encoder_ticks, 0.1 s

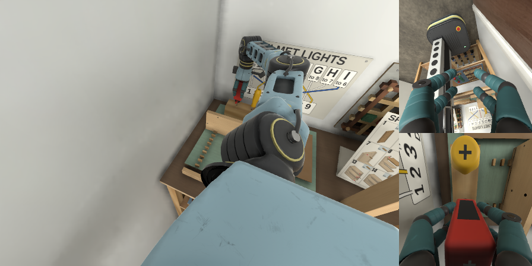R joints 120 97 -128 43 -86 82 33, 228 -768 171, 1 1 -100, -7 100 1, 34, tips 19 -23 130, 19 27 131, -19 25 130, -19 -25 131. L joints 71 126 -116 129 -65 57 -40, 159 341 112, -3 -59 -81, 94 -28 17, 29, tips 19 22 131, 19 -23 131, -19 -23 131, -19 23 131. Torso joints 765. Base. Head -62 50. Camera 87 -70 660, 30 -57 -77, -88 -47 0
3417,3153,596,2537,1064,2985,2420,34,19,-23,130,19,27,131,-19,25,130,-19,-25,131,2853,3486,731,3514,1311,2700,1593,29,19,22,131,19,-23,131,-19,-23,131,-19,23,131,765,0,0,2048,1343,2616

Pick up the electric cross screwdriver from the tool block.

3417,3155,599,2540,1059,2987,2423,19,19,15,107,19,-29,86,-19,-28,88,-19,29,86,2853,3486,731,3513,1312,2701,1592,29,19,22,130,19,-23,131,-19,-23,131,-19,23,131,765,0,0,2048,1343,2616
